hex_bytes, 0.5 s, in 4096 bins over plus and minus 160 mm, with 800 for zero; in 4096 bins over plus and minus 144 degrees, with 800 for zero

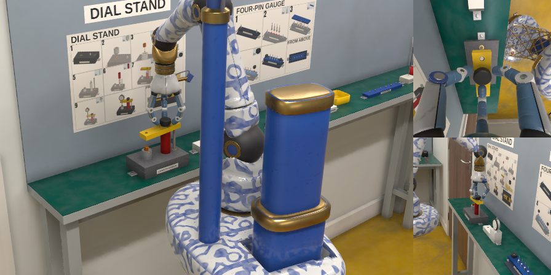R -110 741 1733, 0 100 -1, 12 -1 -99, 42, tips 0 -29 147, 25 15 146, -25 14 147. Base. Camera 895, 1 42 91, 100 -2 0

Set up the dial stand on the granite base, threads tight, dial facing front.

7FE7FF7F8800800825CB280086D8007C47D980084C7D1801800800800
